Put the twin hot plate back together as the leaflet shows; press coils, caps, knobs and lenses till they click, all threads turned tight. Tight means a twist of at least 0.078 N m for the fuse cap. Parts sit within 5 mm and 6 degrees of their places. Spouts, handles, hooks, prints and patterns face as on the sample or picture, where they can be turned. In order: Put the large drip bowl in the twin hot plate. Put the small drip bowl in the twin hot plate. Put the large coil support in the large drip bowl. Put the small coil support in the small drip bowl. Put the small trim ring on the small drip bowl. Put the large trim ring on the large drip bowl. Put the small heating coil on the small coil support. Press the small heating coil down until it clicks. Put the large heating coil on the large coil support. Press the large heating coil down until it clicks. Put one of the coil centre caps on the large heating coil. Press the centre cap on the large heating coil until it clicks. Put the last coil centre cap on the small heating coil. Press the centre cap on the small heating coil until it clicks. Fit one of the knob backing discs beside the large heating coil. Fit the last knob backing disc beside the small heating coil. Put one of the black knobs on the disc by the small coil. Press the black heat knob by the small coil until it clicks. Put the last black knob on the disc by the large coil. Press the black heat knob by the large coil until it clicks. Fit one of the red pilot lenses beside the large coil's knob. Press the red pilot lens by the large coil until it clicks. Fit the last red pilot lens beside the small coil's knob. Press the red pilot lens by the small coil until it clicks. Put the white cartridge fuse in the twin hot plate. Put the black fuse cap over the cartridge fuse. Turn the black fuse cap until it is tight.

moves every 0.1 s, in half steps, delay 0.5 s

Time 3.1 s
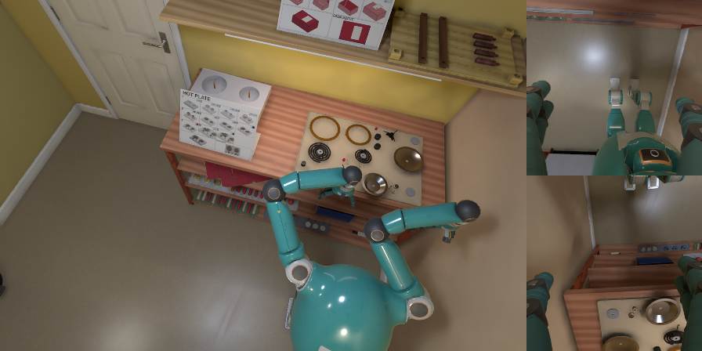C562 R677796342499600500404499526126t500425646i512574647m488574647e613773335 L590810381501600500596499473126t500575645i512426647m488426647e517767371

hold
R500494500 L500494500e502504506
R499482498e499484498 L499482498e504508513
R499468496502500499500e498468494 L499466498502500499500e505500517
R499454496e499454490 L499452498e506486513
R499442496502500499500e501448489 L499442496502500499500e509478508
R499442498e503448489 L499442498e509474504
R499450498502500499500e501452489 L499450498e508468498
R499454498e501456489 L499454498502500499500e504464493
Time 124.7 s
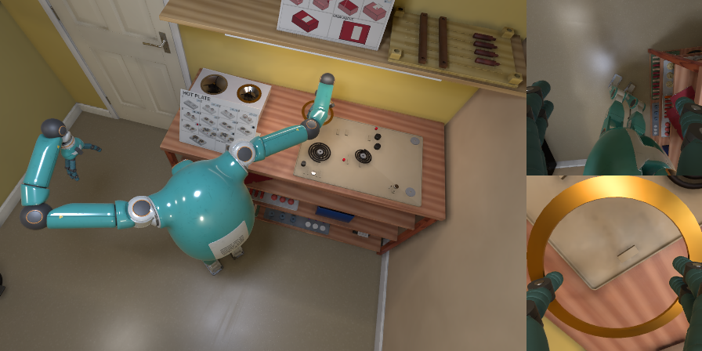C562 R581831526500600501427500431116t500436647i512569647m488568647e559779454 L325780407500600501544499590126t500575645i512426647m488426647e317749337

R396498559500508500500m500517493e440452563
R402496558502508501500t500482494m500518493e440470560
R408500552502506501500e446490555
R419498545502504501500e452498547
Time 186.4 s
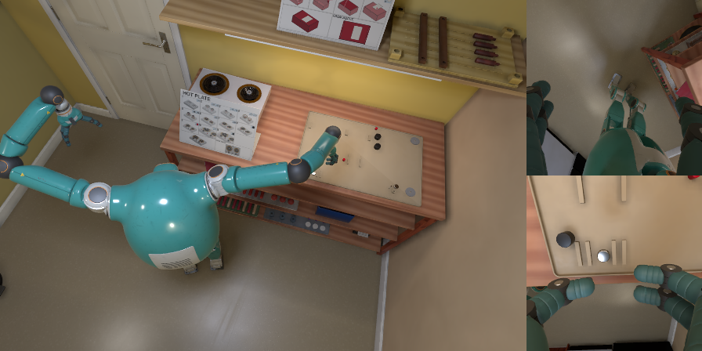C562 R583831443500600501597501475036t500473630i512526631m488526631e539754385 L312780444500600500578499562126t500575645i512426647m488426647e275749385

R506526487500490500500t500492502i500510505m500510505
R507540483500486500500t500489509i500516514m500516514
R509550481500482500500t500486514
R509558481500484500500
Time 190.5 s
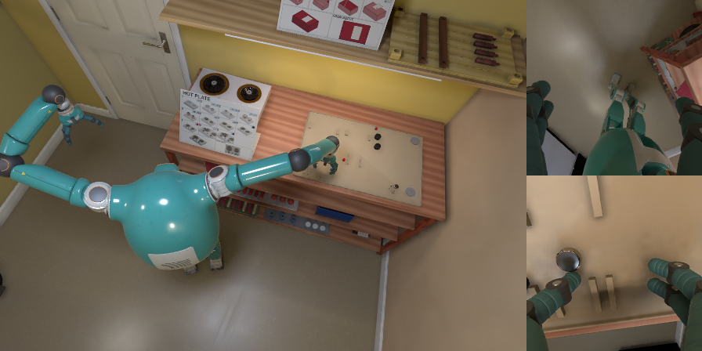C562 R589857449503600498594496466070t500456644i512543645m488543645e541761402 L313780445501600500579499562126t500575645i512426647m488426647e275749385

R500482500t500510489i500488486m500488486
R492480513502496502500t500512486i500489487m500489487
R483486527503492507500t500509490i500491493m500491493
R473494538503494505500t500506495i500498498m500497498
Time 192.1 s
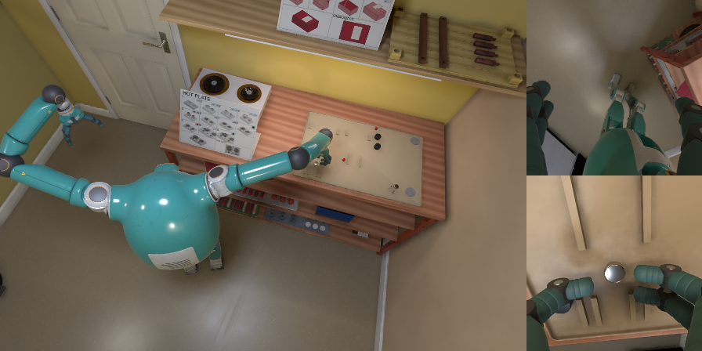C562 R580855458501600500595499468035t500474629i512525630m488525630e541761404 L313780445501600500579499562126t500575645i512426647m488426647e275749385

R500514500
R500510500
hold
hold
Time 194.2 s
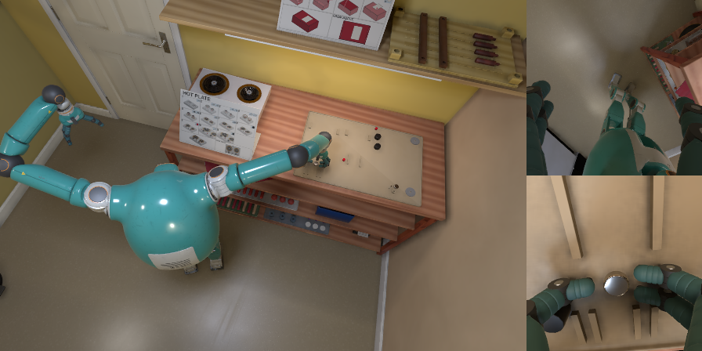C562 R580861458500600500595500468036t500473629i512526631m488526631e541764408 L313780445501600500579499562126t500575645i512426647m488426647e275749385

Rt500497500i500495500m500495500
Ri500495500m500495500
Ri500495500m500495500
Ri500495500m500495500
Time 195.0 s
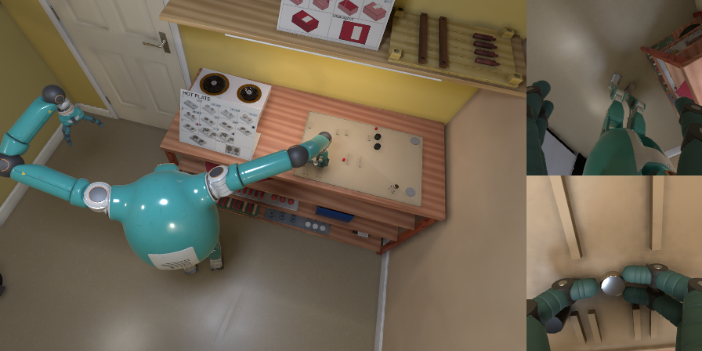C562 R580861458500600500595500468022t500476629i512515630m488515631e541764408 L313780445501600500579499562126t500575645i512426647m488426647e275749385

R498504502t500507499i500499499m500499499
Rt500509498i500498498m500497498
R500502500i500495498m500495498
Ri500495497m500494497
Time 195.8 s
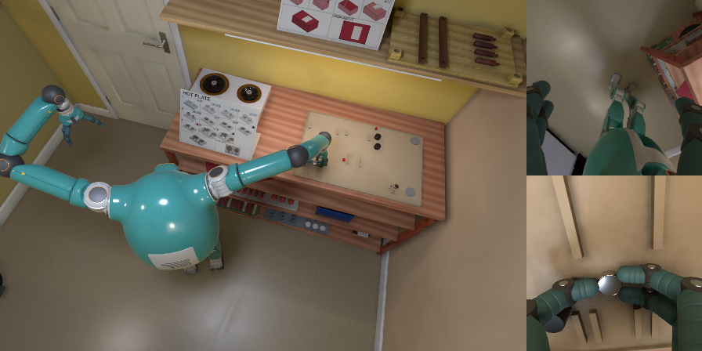C562 R580861458500600500595500468017t500477629i512511631m488511631e540764408 L313780445501600500579499562126t500575645i512426647m488426647e275749385

R500462500500502500500
R497436504500504500500
R494418513500510500500
R487410526500524500500
R479414541500538500500
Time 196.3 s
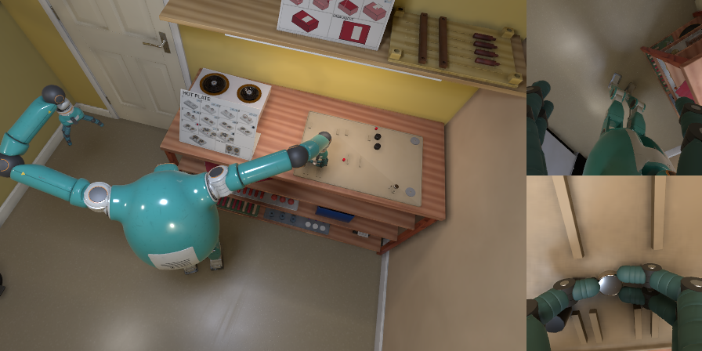C562 R580861458500600500595500468016t500478629i512511631m488511631e540764408 L313780445501600500579499562126t500575645i512426647m488426647e275749385

R478434547500548500500
R478458545500552500500
R479474541500554500500
R481484539500554500500
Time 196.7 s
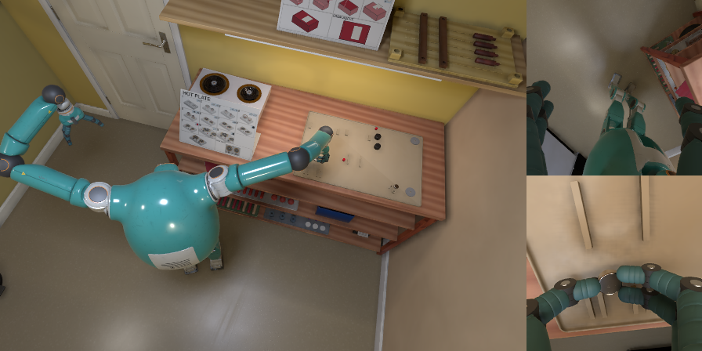C562 R579849460500600500594500465015t500479629i512510631m488511631e541760402 L313780445501600500579499562126t500575645i512426647m488426647e275749385

R481492537500554500500
R481498537500554500500
R481500537500554498500
R481502539500552498500
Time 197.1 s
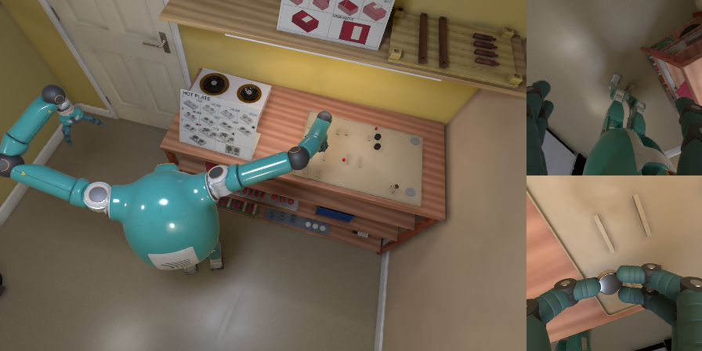C562 R575834469500600500577500436015t500479629i512510631m488511631e540759404 L313780445501600500579499562126t500575645i512426647m488426647e275749385

R481500539500552500500
R481500539500548500500
R481500537500542500500
R482500533500534500500e489500530
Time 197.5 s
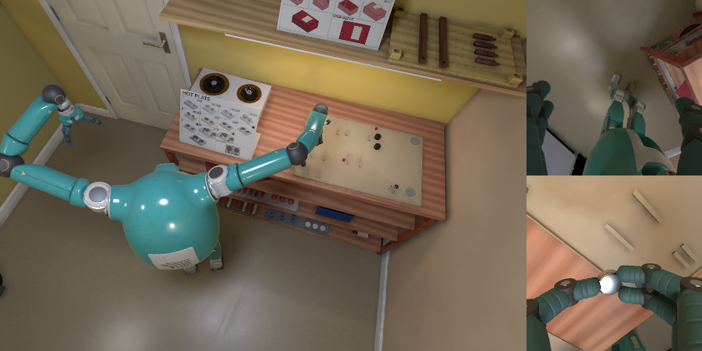C562 R570831477499600500546500411015t500479629i512510631m488511631e539761410 L313780445501600500579499562126t500575645i512426647m488426647e275749385

R485500528500526498500
R490498523502518498500
R494504511500510500500
hold
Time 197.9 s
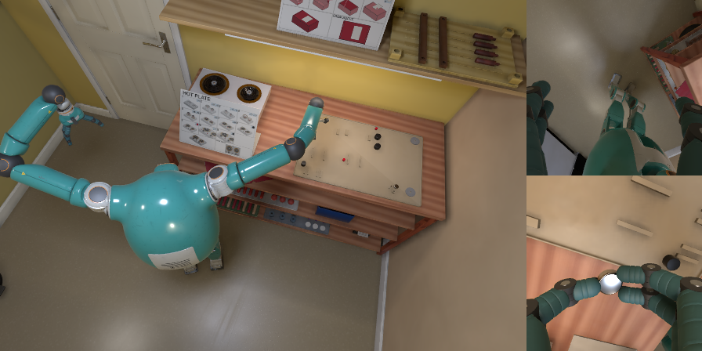C562 R566831485499600499509500400015t500479629i512510631m488511631e537763417 L313780445501600500579499562126t500575645i512426647m488426647e275749385

R500500500
hold
hold
hold
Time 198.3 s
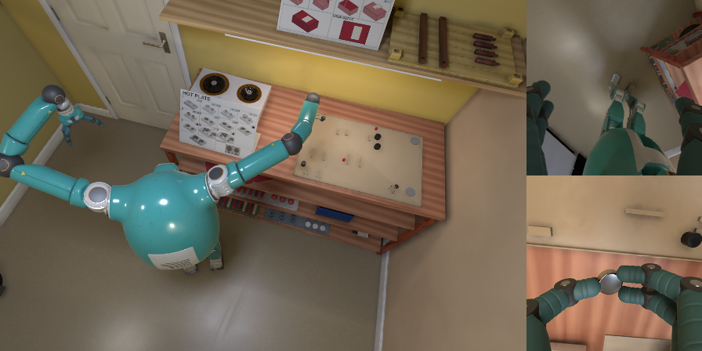C562 R563831491500600500489500401015t500479629i512510631m488511631e535763423 L313780445501600500579499562126t500575645i512426647m488426647e275749385

B500500502
B500498510
B500496520
B501494531
B501492541
B501490551
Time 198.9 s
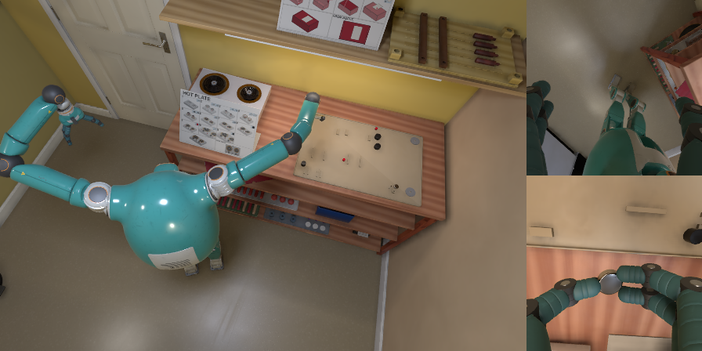C562 R563831492499600500487500401015t500479629i512510631m488511631e535763423 L313780445501600500579499562126t500575645i512426647m488426647e275749385

B501488559
R500500500 B502487565
B502486571
B502485575
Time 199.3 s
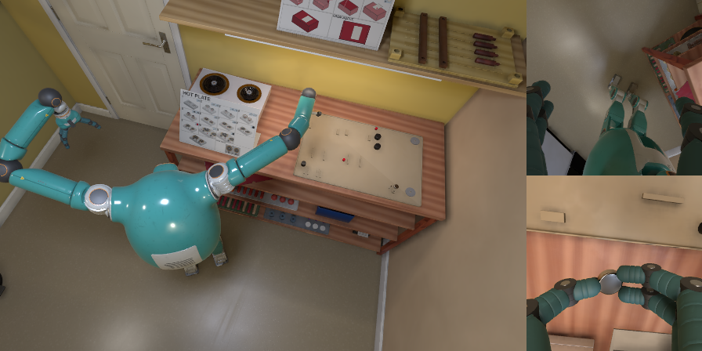C562 R557831500499600500493500400015t500479629i512510631m488511631e533763430 L310780440501600500575499566126t500575645i512426647m488426647e276749378

B502484578
B503484579
B503484580
B502485577
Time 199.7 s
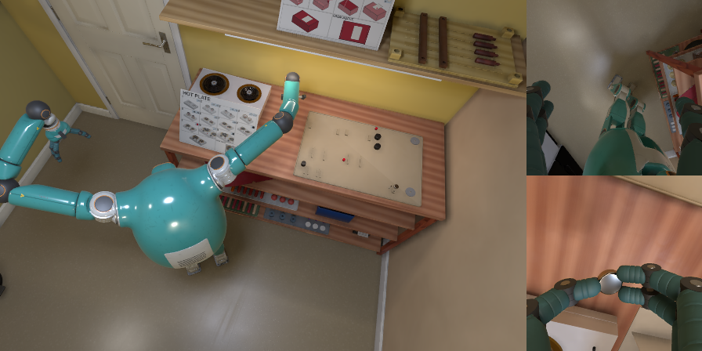C562 R537831526499600500510500400015t500479629i512510631m488511631e526763453 L304780424501600501563499578126t500575645i512426647m488426647e281749357

B502485574
B502486569
B502488564
B502489557
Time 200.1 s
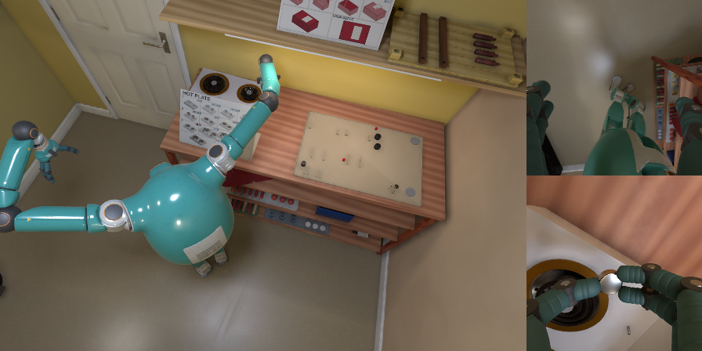C562 R504831555500600499533500406015t500479629i512510631m488511631e510763481 L301780401500600501543499590126t500575645i512426647m488426647e294749331

B501490548
B501492539
B500494529
B500497519
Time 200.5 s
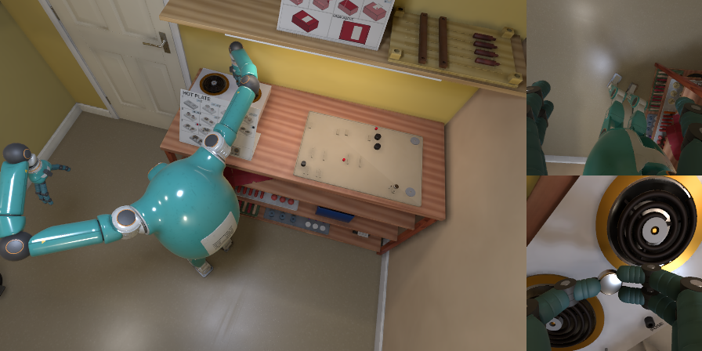C562 R466831574500600499553499415015t500479629i512510631m488511631e488763504 L303780379500600501521499598126t500575645i512426647m488426647e312749309

hold
hold
hold
hold
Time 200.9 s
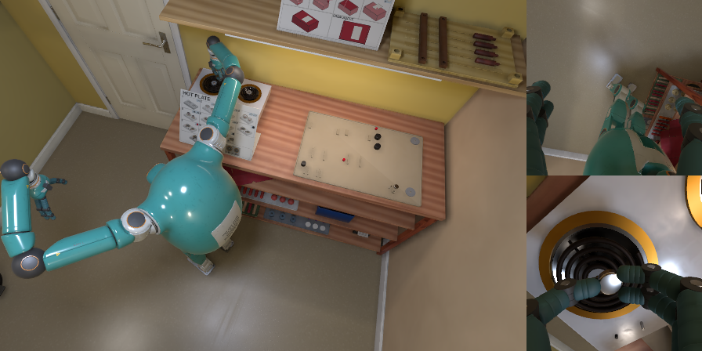C562 R439832582500600499565499424015t500479629i512510631m488511631e471763516 L307780365500600501506499600126t500575645i512426647m488426647e327749297

hold
hold
hold
R501508497
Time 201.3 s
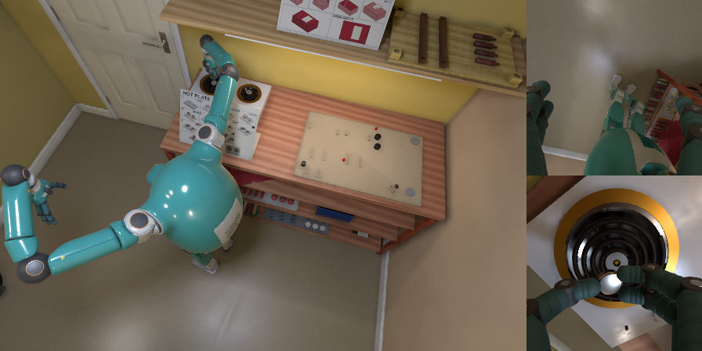C562 R433831583500600499568499426015t500479629i512510631m488511631e468763518 L308781362500600501503499600126t500575645i512426647m488426647e330749294

R501518495
R503530494
R504534495
R504532495
R501526497
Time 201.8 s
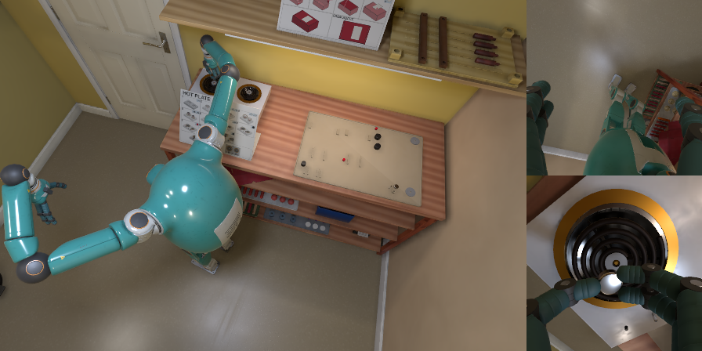C562 R433831583500600499568500426015t500479629i512510631m488511631e468763518 L308780362500600501503499600126t500575645i512426647m488426647e330749295

R500518500
R500512500
hold
hold
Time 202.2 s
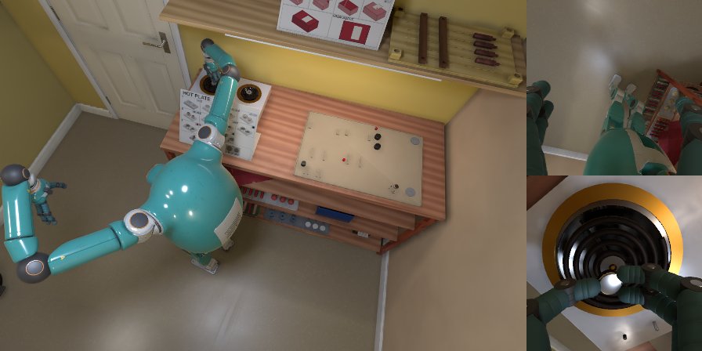C562 R433837582500600499568499426015t500479629i512510631m488511631e469764518 L308780362500600501503499600126t500575645i512426647m488426647e330749295

hold
R499502498
R499506498
R502508499
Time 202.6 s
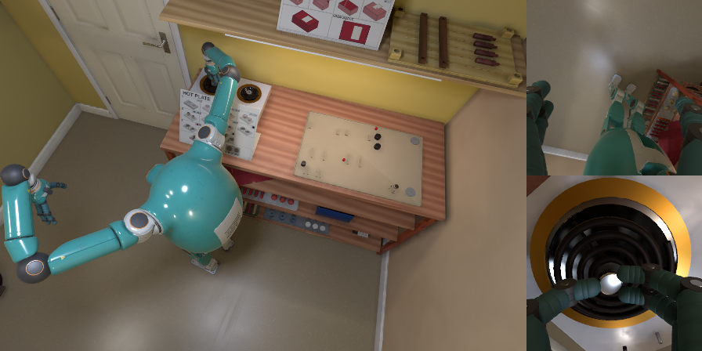C562 R434842582500600499568500426015t500479629i512510631m488511631e469765518 L308780362500600501503499600126t500575645i512426647m488426647e330749295

R502510499
R500500500
hold
hold
hold
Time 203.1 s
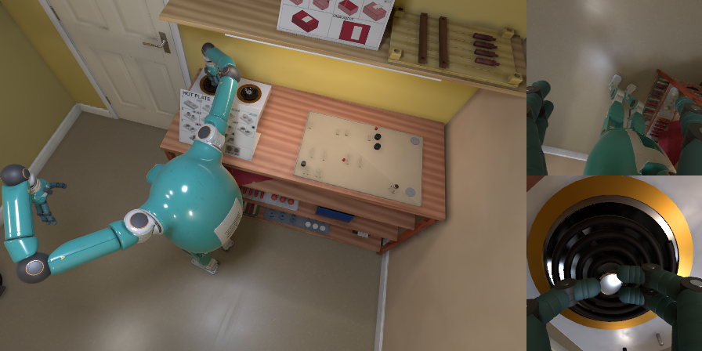C562 R433842581500600499568500426015t500479629i512510631m488511631e469765518 L308780362500600501503499600126t500575645i512426647m488426647e330749295

hold
hold
R502500499
R503502501
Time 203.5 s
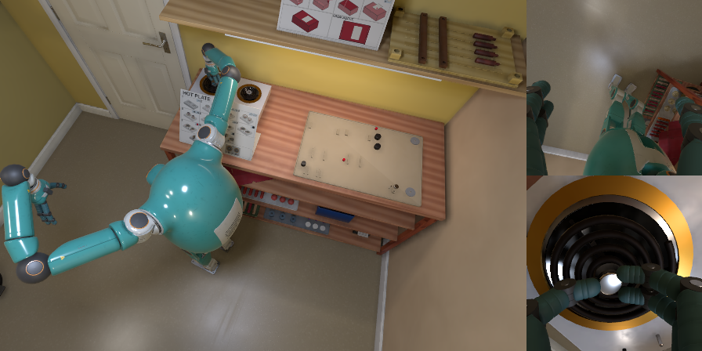C562 R433842581500600499568499426015t500479629i512510631m488511631e469765518 L308781362500600501503499600126t500575645i512426647m488426647e330749295

R503504501
R500500500i500494496m500496498
hold
hold
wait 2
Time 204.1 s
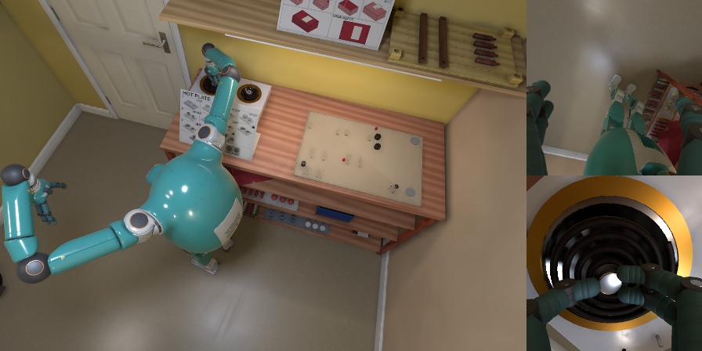C562 R434842582500600499568500426015t500478629i512511631m488510631e469765518 L308780362500600501503499600126t500575645i512426647m488426647e330749295

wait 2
R499502498
hold
R499506498
R499512498
R500500500
R499498498
hold
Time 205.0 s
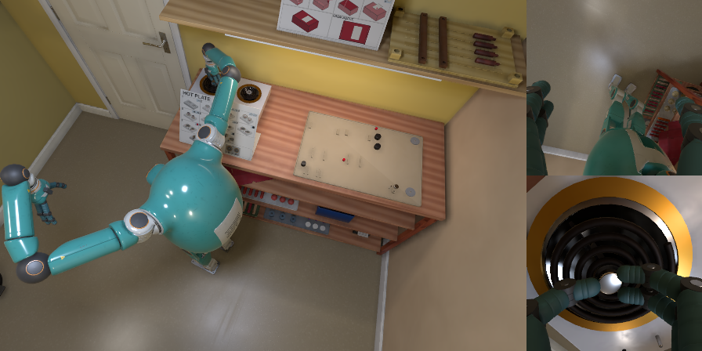C562 R434842582500600499568500426015t500478629i512510631m488510631e469765518 L308780362500600501503499600126t500575645i512426647m488426647e330749295

hold
hold
hold
R499498498t500504499i500496498m500498499
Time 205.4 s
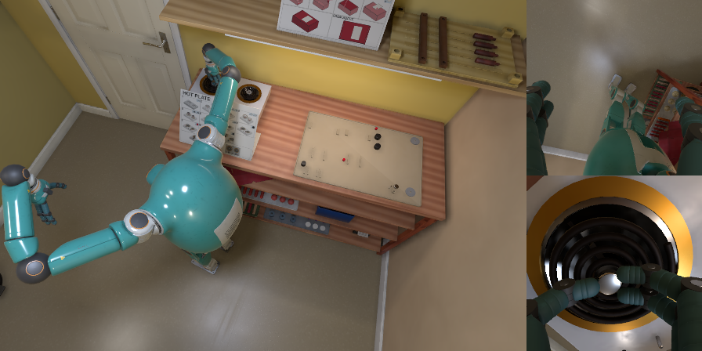C562 R434843581500600499568500426015t500478629i512510630m488510630e469766518 L308781362500600501503499600126t500575645i512426647m488426647e330749295

Rt500501500i500499500m500499500
Rt500499500i500501500m500501500
R499498498t500498500i500503500m500503500
Rt500496499i500504500m500504500
Rt500495499i500508500m500508500
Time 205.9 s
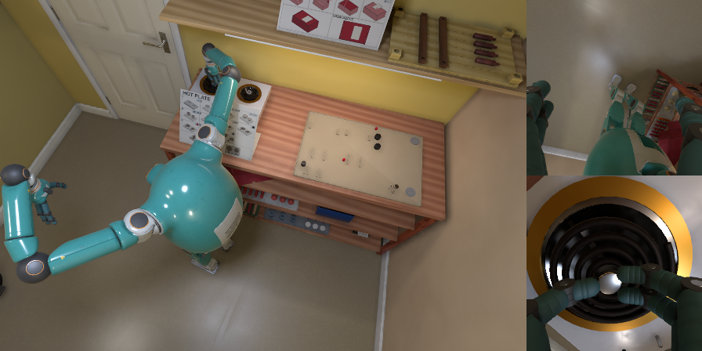C562 R434843581500600499568500426015t500478629i512510630m488510631e469765518 L308780362500600501503499600126t500575645i512426647m488426647e330749295

Ri500510500m500510500
Rt500501500
Rt500504500
hold
